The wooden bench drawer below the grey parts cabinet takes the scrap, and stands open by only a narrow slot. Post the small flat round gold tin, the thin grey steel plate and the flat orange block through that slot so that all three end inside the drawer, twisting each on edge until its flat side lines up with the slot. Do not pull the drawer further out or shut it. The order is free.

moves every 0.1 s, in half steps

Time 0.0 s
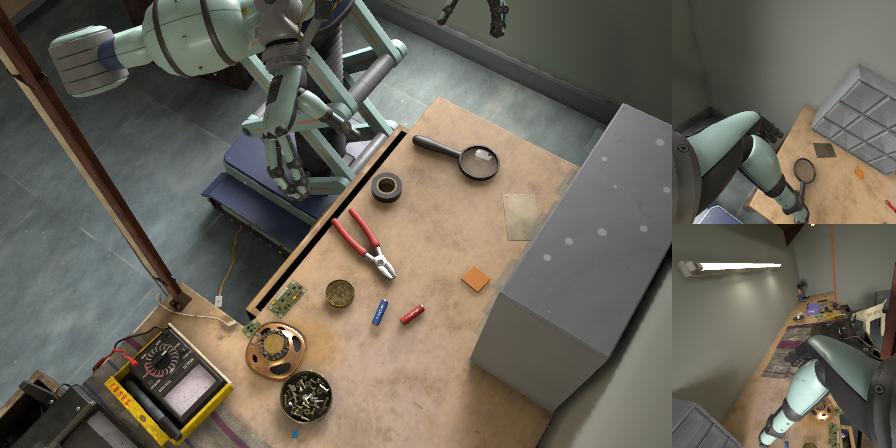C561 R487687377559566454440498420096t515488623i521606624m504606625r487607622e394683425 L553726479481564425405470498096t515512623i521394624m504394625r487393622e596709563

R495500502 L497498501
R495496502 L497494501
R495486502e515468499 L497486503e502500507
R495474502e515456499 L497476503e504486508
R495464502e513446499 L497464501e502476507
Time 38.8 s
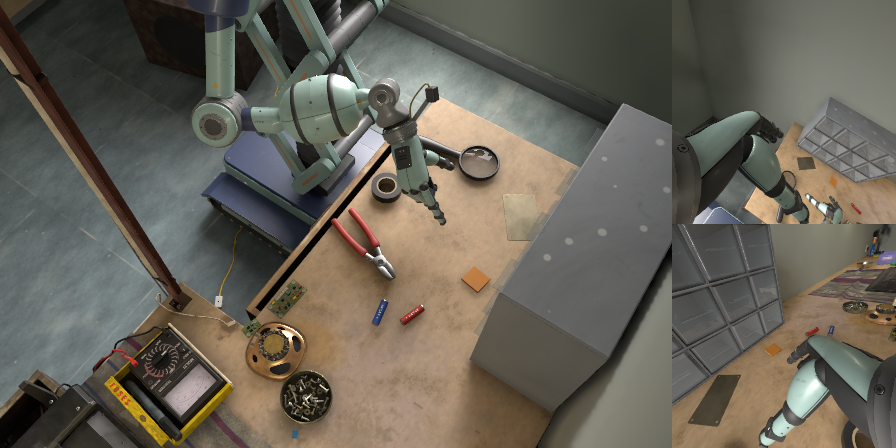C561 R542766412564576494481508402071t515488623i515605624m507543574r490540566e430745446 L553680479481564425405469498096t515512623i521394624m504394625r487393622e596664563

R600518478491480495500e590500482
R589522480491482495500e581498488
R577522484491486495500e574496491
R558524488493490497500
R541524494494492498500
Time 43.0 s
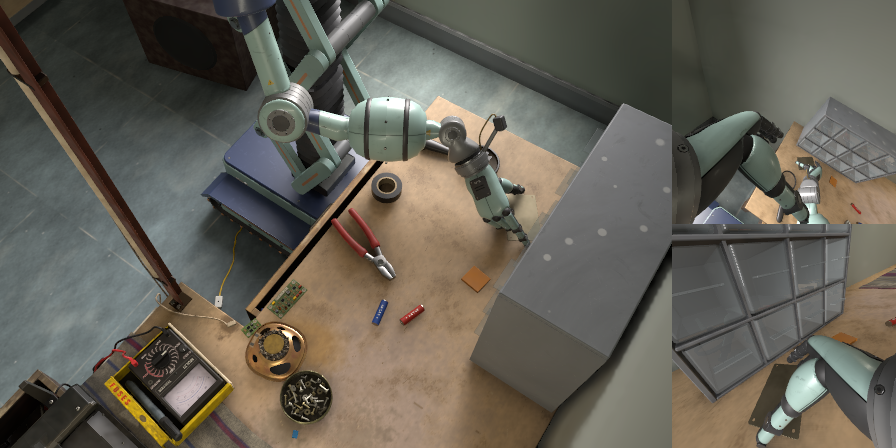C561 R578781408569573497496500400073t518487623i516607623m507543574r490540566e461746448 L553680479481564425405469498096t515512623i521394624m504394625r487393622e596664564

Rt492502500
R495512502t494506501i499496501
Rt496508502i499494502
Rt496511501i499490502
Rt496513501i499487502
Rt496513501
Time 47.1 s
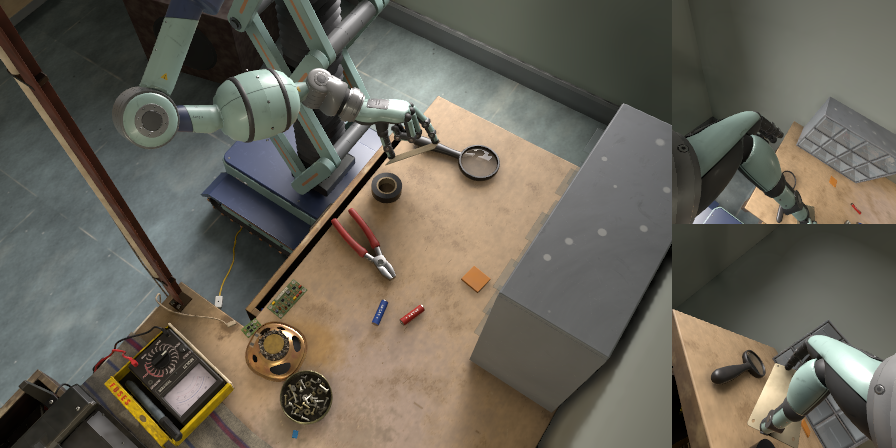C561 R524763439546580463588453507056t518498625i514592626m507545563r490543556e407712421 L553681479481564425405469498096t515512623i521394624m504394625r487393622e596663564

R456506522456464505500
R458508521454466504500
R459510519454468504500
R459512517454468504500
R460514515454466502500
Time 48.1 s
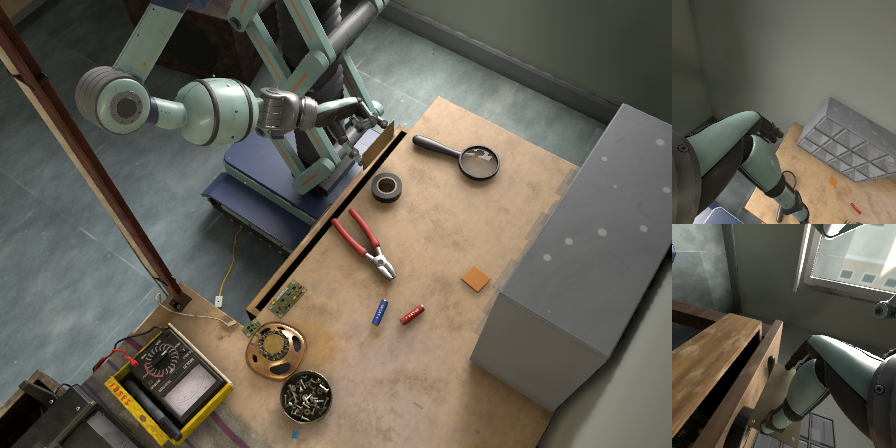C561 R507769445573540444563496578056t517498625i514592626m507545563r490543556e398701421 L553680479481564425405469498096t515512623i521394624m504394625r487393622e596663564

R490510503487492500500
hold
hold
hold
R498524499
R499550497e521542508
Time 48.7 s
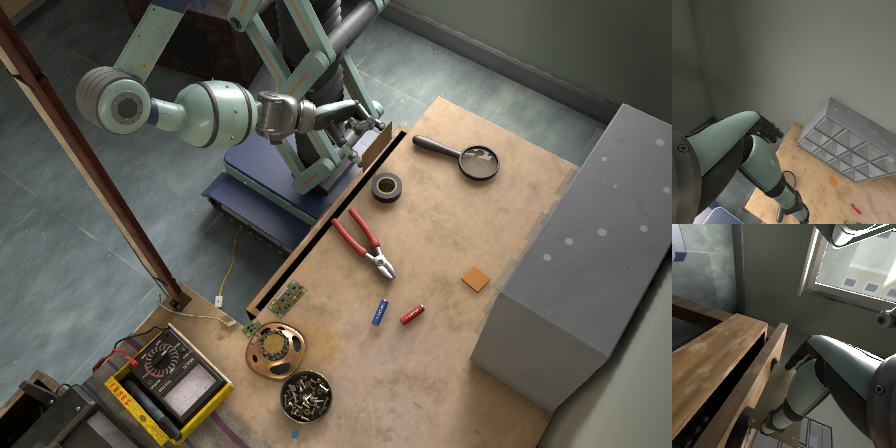C561 R507773445575536444560500580056t517498625i514592626m507545563r490543556e398702422 L553680479481564425405469498096t515512623i521394624m504394625r487393622e596663564

R498562499
R498560499
R497552501
R497540501t499535499i503467497
R497522501t499512502i501489501
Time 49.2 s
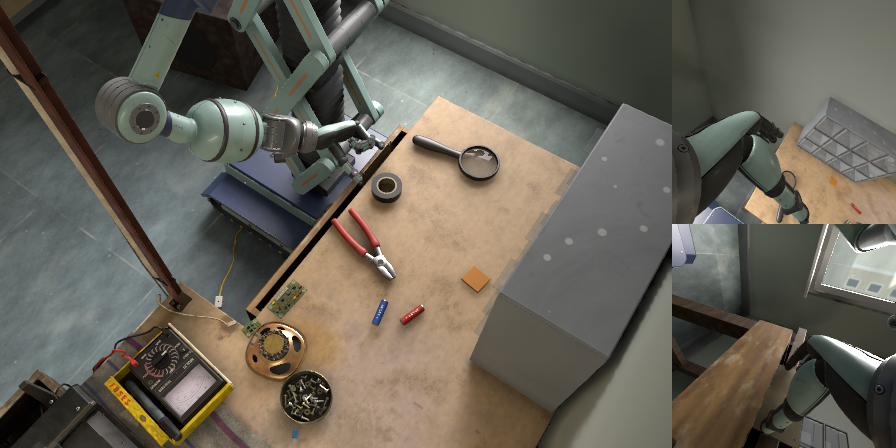C561 R507788445575536444560500580056t517498625i514592626m507545563r490543556e401712425 L553681479481564425405469498096t515512623i521394624m504394625r487393622e596664564

R497506501t500499500i500501500
hold
Rt500498500i499502500
Rt500498500
Rt500496499i500506500m500499503r500499503
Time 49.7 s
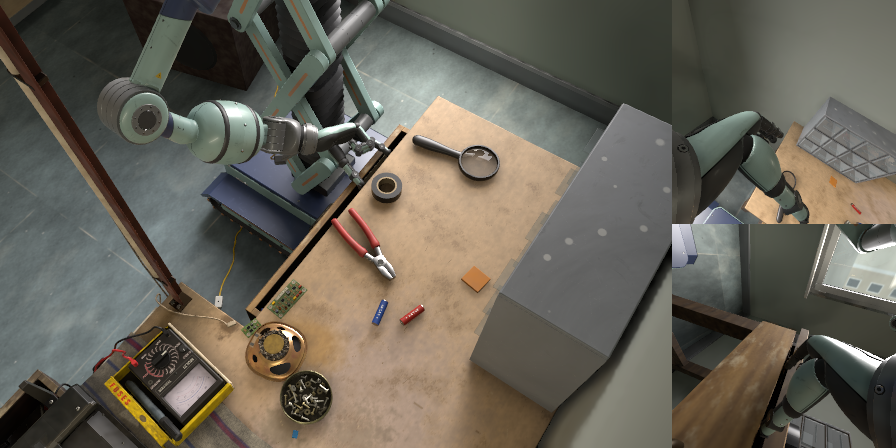C561 R507789445575536444560500580059t517496625i514594626m507545563r490543556e401713425 L553680479481564425405469498096t515512623i521394624m504394625r487393622e596664564

Rt499494498i501510498m500499507r500499505
Rt499494498m500498507r500499505
Rt499496499i501505499m500500506r500499505
Rm499500504r500499505
Rt499499500i500501500m499501503
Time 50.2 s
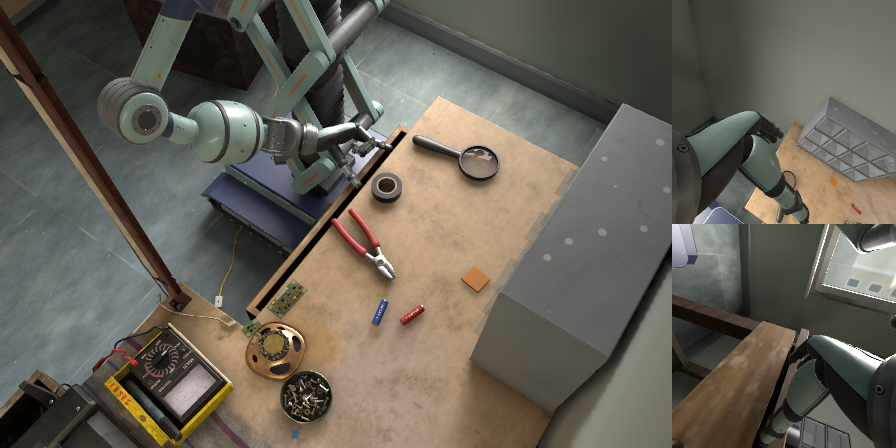C561 R507789445575536444560500580070t516489623i515604624m507543572r490541563e401713425 L553681479481564425405469498096t515512623i521394624m504394625r487393622e596664564

hold
Rm500500501
hold
hold
hold
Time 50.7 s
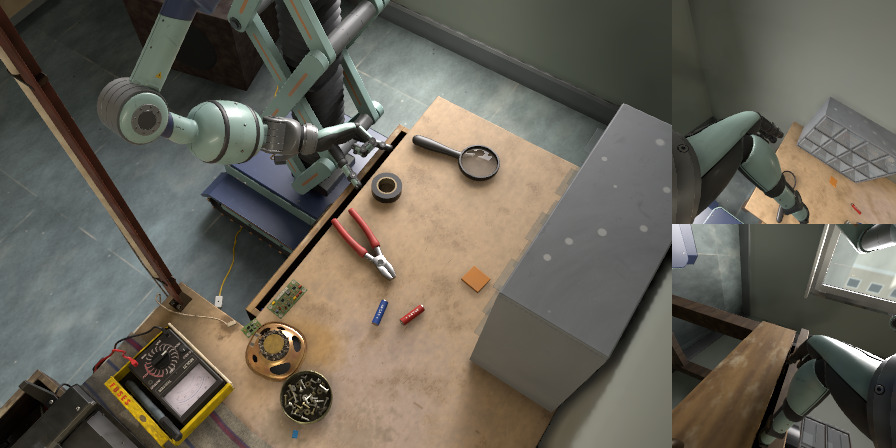C561 R507789445575536444560500580071t515488623i515605624m506543574r490540566e401713425 L553681479481564425405469498096t515512623i521394624m504394625r487393622e596664564

hold
hold
hold
R499494502t500504501
R499468502t500507501i500497501
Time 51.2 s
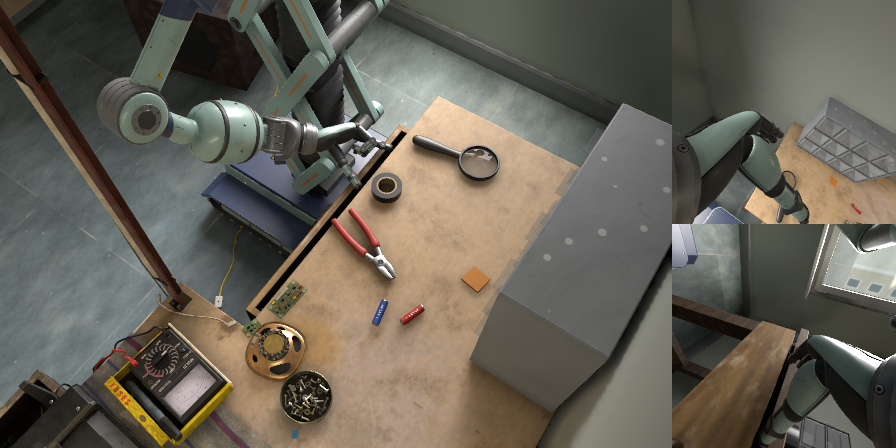C561 R507788445575536444560500580070t515489624i515605624m506543574r490540566e401713425 L553681479481564425405469498096t515512623i521394624m504394625r487393622e596664564

R500440500502502501500t500510501i500493501
R503430497515510501500t500510500i500490501
R507432492529518502500t500509498i500490500
R509446486539524504500t500509492i500491496
R512460485544530504500t500507491i500490490
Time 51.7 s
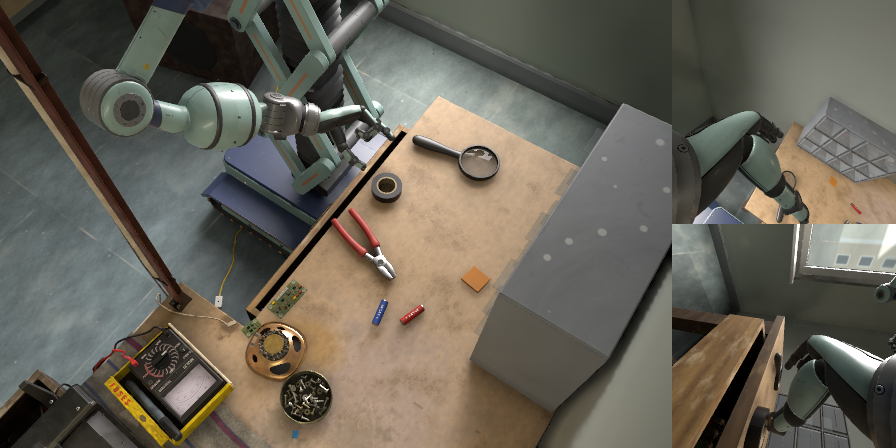C561 R508772443567550444569486571046t515506622i515590624m506543574r490540566e398702421 L553680479481564425405469498096t515512623i521394624m504394625r487393622e596664564

R513470482545534504500t500503494i500495492
R512476479545534504500t500503494i500496492
R513480477544536504500t500503498i500499500
R515482476542538503500t499506497i500496500m500500499r500500499
R516486474540540502500t500501498i500499498m501500500r500500501
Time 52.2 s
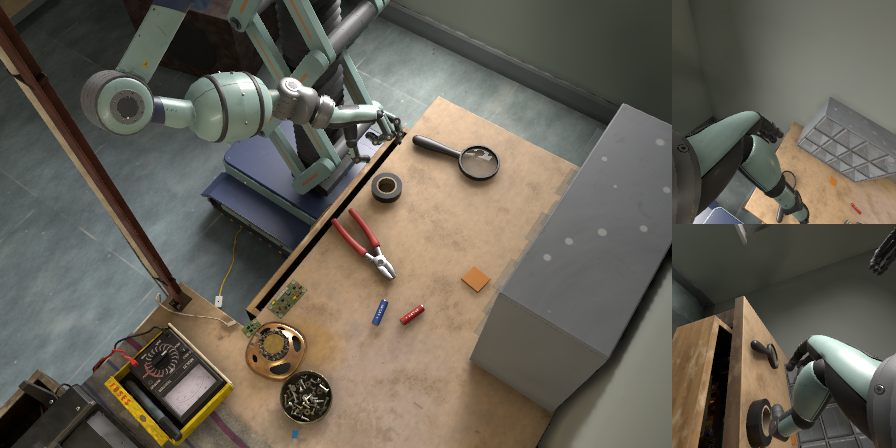C561 R512767437546575453588466533035t515513613i515582616m506543574r490541566e400700419 L553681479481564425405469498096t515512623i521394624m504394625r487393622e596664564

R517488472538542501500t500502499i500498498r500499500
R516490470538544501500t500503500i500496499m500500497r500500498e531520490
R516490468536546501500t500499498i500501498m499500500r499500500
R518492468534546500500t500499500i500501500r500500501
R518494468530546499500t500502500i500498499m500500499r500500499
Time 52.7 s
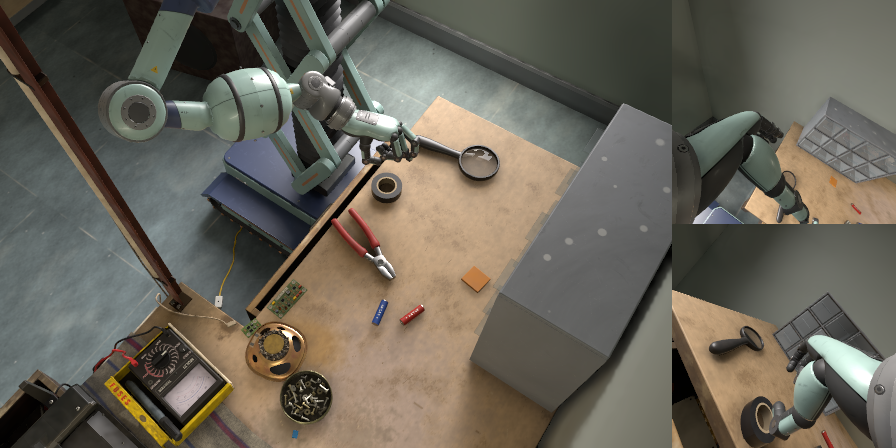C561 R517765429528590468592465481033t515514611i515580613m506543573r490540566e405704418 L553681479481564425405469498096t515512623i521394624m504394625r487393622e596664564

R517496466529548498500t500499499i500501498m500500501r500500501
R517498466527550497500r500500501
R518498464524552494500
R520498463522552493500i500501500
R521498461520552493500
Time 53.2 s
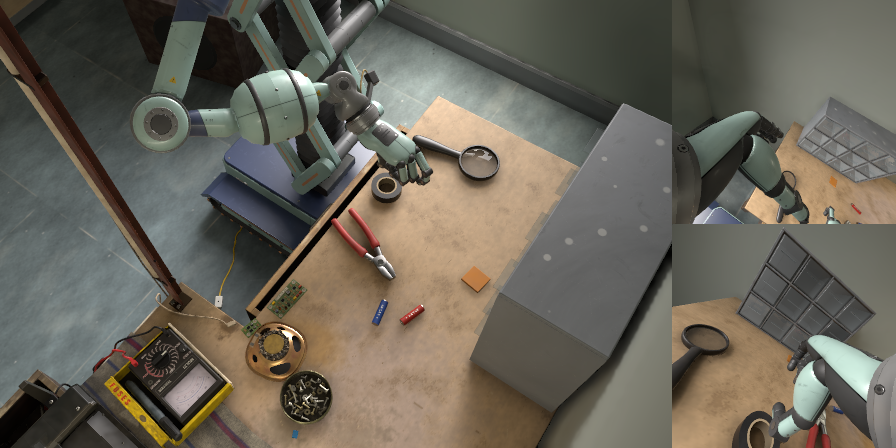C561 R521765421520596480573472437034t515513610i515581611m506543574r490540566e414715420 L553680479481564425405469498096t515512623i521394624m504394625r487393622e596664563

R521498461519554490500e562550512
R519502462517554489500
R519502460513552488500
R522504459512554485500
R522502457510554485500
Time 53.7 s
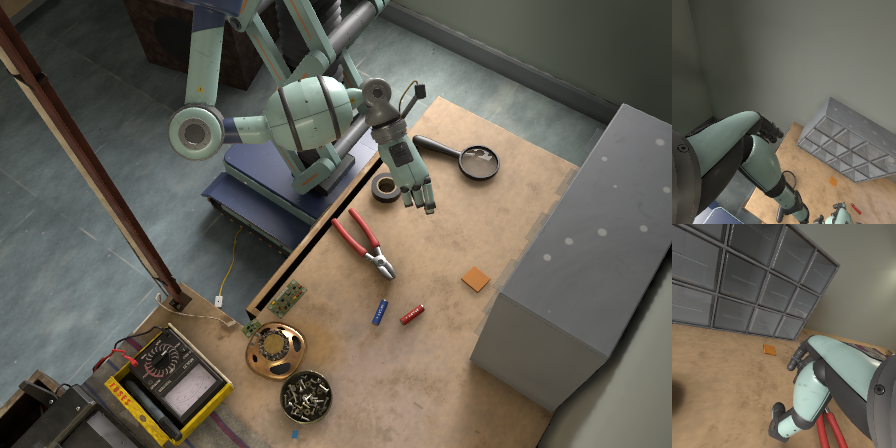C561 R529766408522597487523482405034t515513610i515581611m506543574r490540566e427728425 L553681479481564425405469498096t515512623i521394624m504394625r487393622e596663563

R522504457506552483500e575538522
R523506455505552481500e575532522
R524506453503552480500e578530525
R524508453501552479500e579526528
R526510454500550477500e582522526
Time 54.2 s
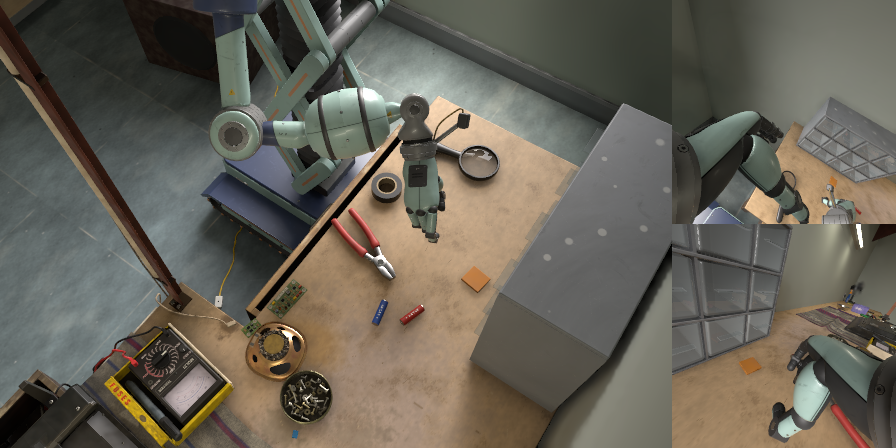C561 R536768395531593479471488405034t515513610i515581611m506543574r490540566e443736432 L553680479481564425405469498096t515512623i521394624m504394625r487393622e596663563

R526512454498550476500e582516526
R523516455498548476500e583510525
R523518455497544475500e579502523
R521520461495536479500e573498517
R516520470497524486500
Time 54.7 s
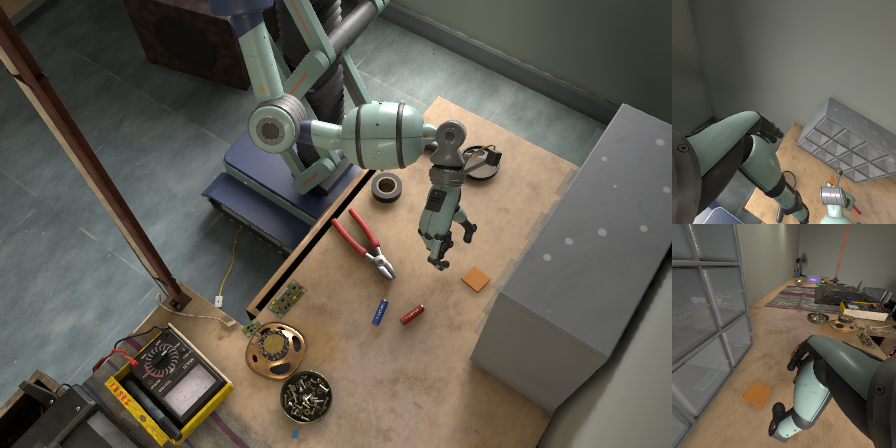C561 R544773382538584463432498426034t515513610i515581611m506543574r490540566e460739438 L553680479481564425405469498096t515512623i521394624m504394625r487393622e596663563

R508512484498512493500
hold
R497496501
hold
hold
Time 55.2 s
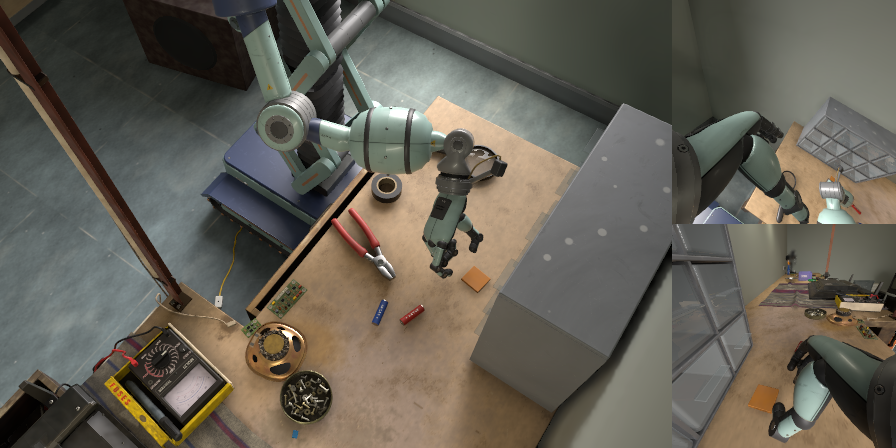C561 R546774380539583460428500430034t515513610i515581611m506543574r490540566e463739439 L553680479481564425405469498096t515512623i521394624m504394625r487393622e596664563

hold
hold
R497496501
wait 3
R509504493
R522512482
